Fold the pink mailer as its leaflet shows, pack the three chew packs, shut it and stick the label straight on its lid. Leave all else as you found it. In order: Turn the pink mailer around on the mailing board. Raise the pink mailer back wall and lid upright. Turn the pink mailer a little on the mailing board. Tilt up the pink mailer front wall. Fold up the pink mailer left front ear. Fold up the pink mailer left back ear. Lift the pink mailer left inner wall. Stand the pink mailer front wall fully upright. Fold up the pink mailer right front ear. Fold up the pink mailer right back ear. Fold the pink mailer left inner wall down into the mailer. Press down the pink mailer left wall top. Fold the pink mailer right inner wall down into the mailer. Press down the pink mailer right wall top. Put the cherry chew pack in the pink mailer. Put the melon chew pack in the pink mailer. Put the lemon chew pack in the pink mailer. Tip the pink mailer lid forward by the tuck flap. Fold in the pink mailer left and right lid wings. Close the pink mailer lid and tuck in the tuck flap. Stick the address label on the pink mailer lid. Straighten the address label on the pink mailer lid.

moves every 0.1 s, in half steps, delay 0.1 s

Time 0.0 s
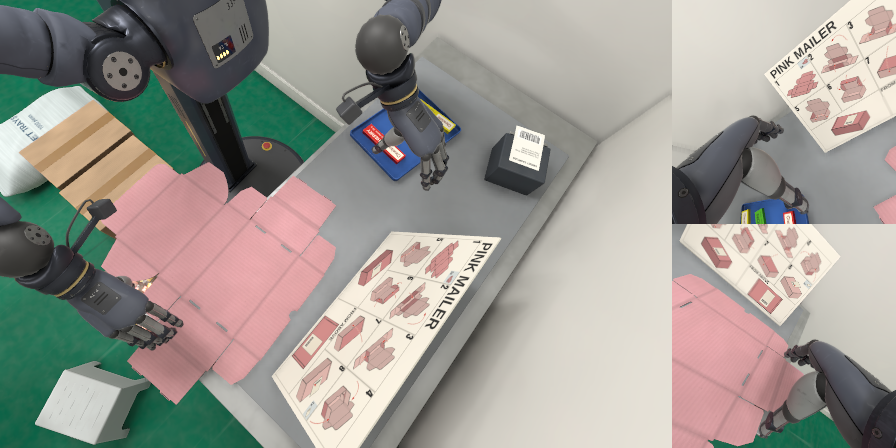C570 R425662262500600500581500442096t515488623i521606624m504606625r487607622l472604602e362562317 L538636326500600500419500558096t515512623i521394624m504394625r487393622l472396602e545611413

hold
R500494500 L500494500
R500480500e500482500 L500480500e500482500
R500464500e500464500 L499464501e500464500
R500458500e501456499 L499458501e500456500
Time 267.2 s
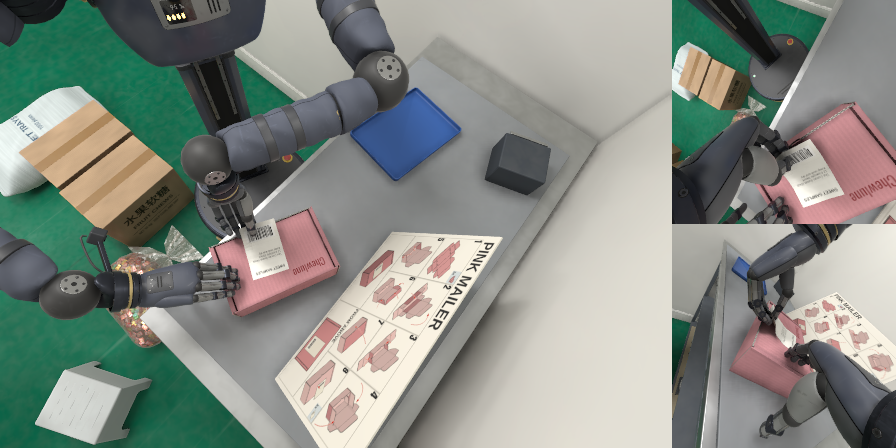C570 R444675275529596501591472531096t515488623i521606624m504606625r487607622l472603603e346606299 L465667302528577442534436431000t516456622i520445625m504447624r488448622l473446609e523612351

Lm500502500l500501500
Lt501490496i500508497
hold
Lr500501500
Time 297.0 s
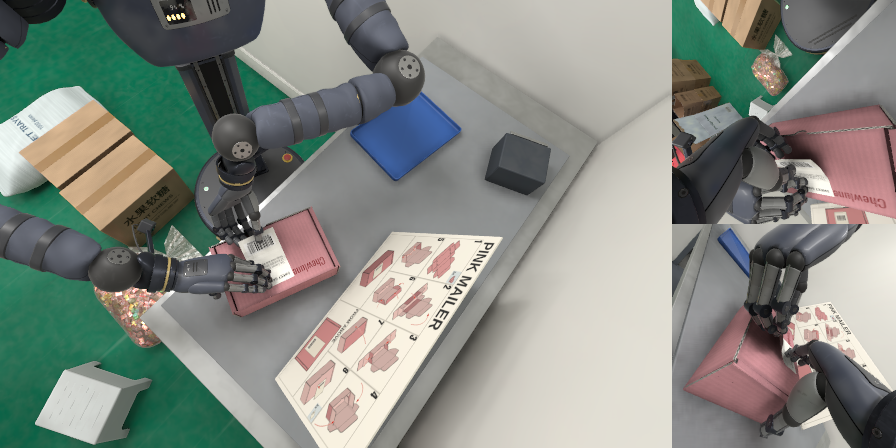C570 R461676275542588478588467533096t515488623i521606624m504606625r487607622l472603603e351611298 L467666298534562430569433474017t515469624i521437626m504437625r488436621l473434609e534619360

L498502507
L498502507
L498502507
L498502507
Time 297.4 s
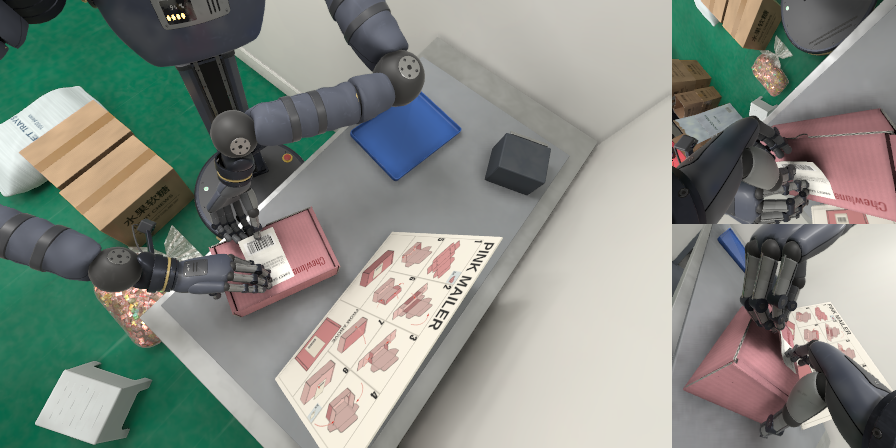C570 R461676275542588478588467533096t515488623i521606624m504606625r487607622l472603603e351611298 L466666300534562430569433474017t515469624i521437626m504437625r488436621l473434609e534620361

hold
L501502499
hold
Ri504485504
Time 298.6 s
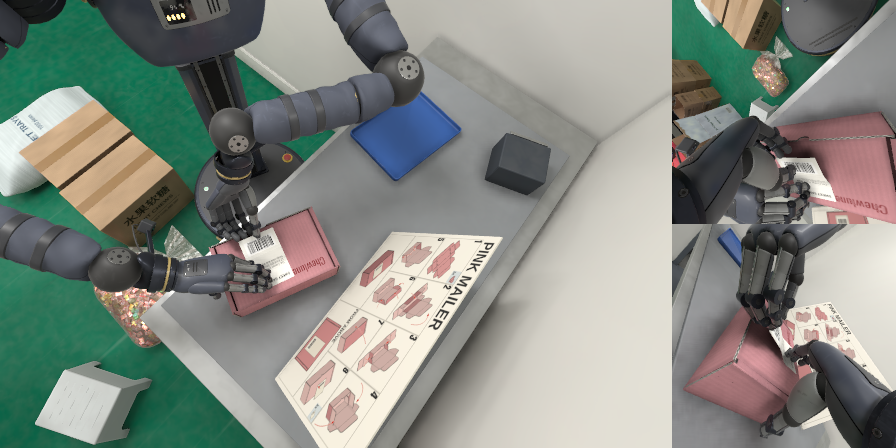C570 R461676275542588478588467533096t515488623i521606624m504606625r487607622l472603603e351611298 L465666301534562430569433474017t515469624i521437626m504437625r488436621l473434609e534620361

hold
hold
hold
hold
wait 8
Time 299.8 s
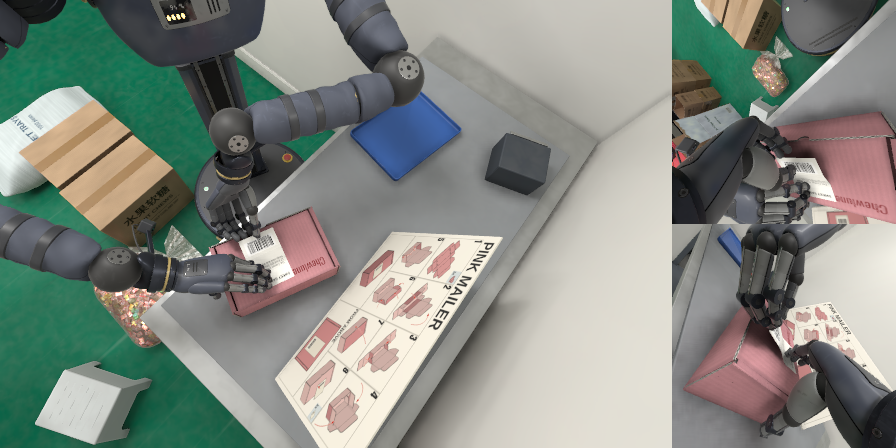C570 R461676275542588478588467533096t515488623i521606624m504606625r487607622l472603603e351611298 L465666301534562430569433474017t515469624i521437626m504437625r488436621l473434609e534620361

hold
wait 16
R499498501501498513500 L513494523t500502500i500498500m500499500r500499500l500499500e518490511
R498470507503498516500 L522484552t500509500i500491500m500491500r500491500l500491500
R493462528511494522500i504487503 L529480566t500509500
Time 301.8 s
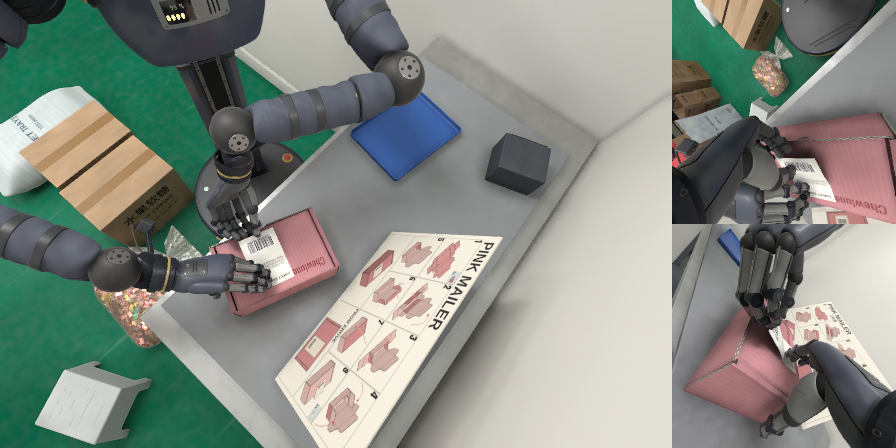C570 R461674275539590479589468533096t515488623i523601626m504606625r487607622l472603603e352606296 L467665304534562430569433474018t515470624i521436626m504436625r488436621l473434609e537619363

R486472547518492524500 L526480568
R486494542513494518500i497510498 L523478568
R493516522505498509500i496514497 L521478566
R497526505503500503500i496512497 L523480562
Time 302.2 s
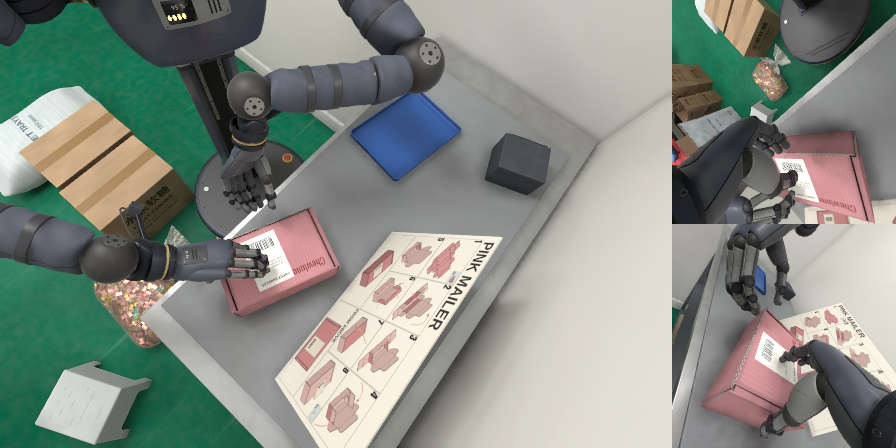C570 R458670283529595489591477534096t515488623i525594628m504606625r487607622l472603603e353599294 L471661317534562430569433474034t515478624i521429626m504428625r488428621l473426609e543618369

R500526500 L526480563
R500522500 L529480563
R500520503e504506499 L531482553
R500522503 L536492511
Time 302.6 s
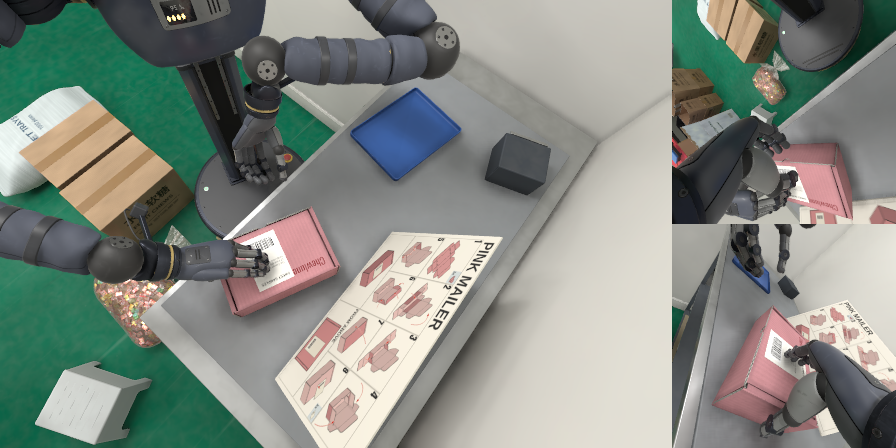C570 R458674284528595490591476534096t515488623i521606624m504607625r487607622l472603603e353602295 L477656332534562430569433474035t515478624i521428626m504428625r488428621l473426609e552615379

R501514501 L539502468
R498490504i501500500m501498501 L526506463
R495464512m502498501
R485464535m501499500
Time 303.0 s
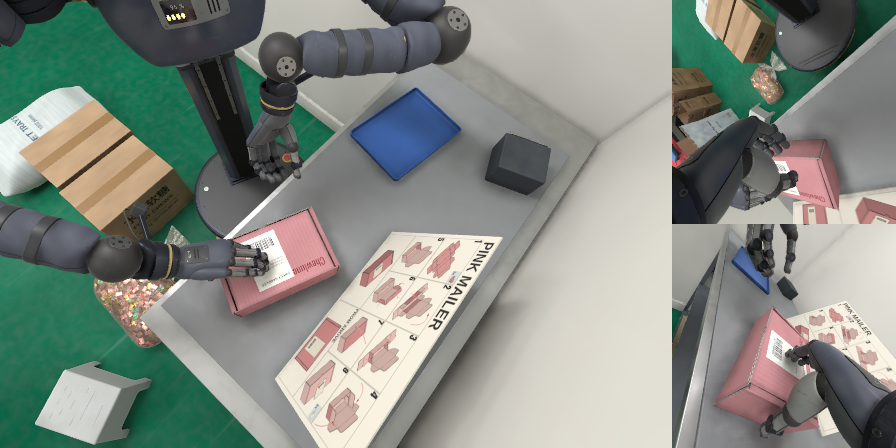C570 R458673285528595490591476534096t515488623i521605624m504606625r487607622l472603603e352599295 L484656329534563430569433474035t515478624i521428626m504428625r488428621l473426609e555613382

R474484552e480468507
R479510540e488488505
R492522512e500502500 L500500500
R500528500m499500500e504514499
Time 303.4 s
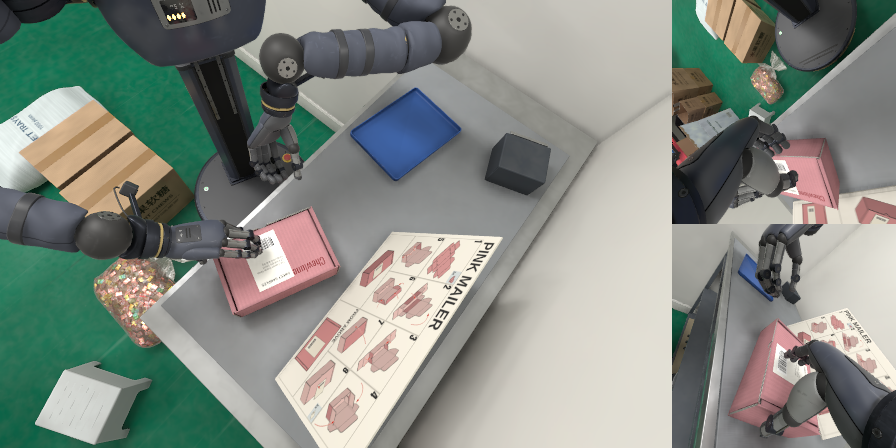C570 R454671292528596489591477534096t515488623i521604625m505606625r487607622l472603603e349595296 L483655329534562430569433474035t515478624i521428626m504428625r488428621l473426609e555613382

R501524499e504514499
R501522501
R499522501
hold
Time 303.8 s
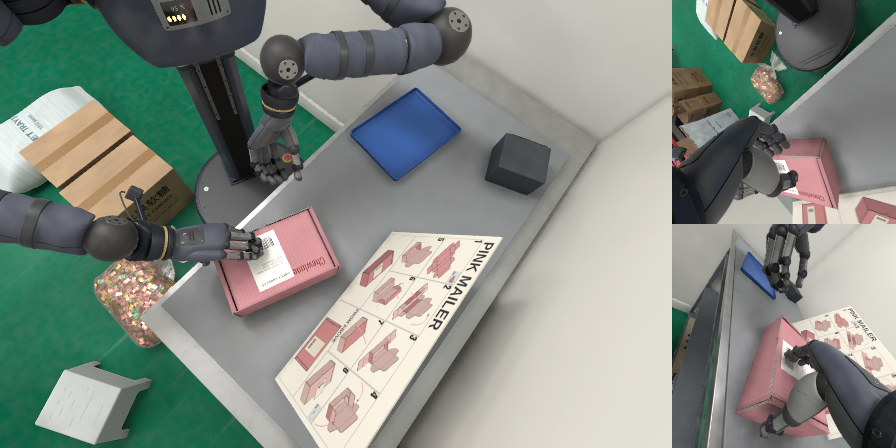C570 R454675292529595490591476534096t515488623i520605624m503607625r487607622l472603603e349599296 L483655329534562430569433474035t515478624i521428626m504428625r488428621l473426609e555613382

Rm502499501
hold
Ri502500500
R501516501m502498501
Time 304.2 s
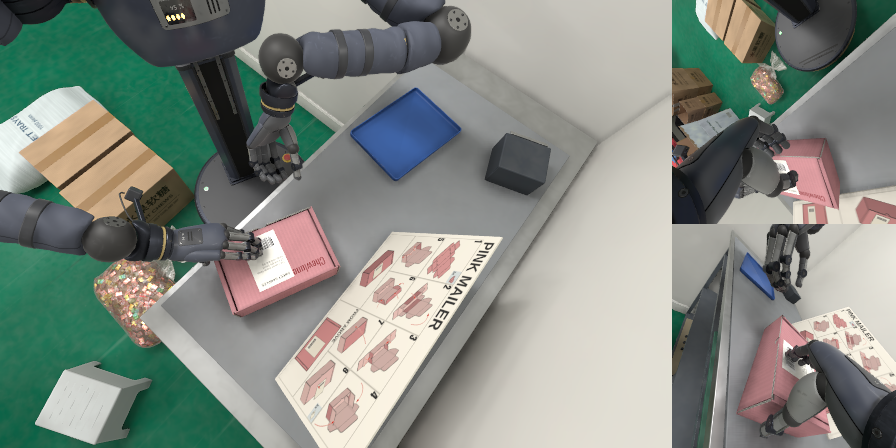C570 R454675292530595490591475534096t515488623i520606624m503608625r487607622l472603603e349600297 L483655329534562430569433474035t515478624i521428626m504428625r488428621l473426609e555613382

hold
Rm502497501
Ri502500500
hold
Rm502497502
hold
Rm502497502
L503500500
Rm502497501
hold
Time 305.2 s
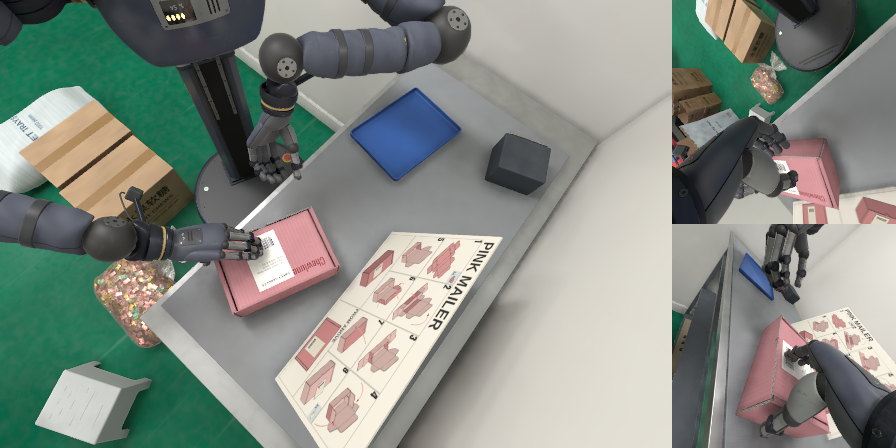C570 R454675292531595490591474533096t515488623i521605624m504607626r487607622l472603603e349600297 L483655329534562430569433474035t515478624i521428626m504428625r488428621l473426609e555613382

R499500499i502502499
R496464498m502496501
R484432490
R460424479i499503499m499501499e453458523
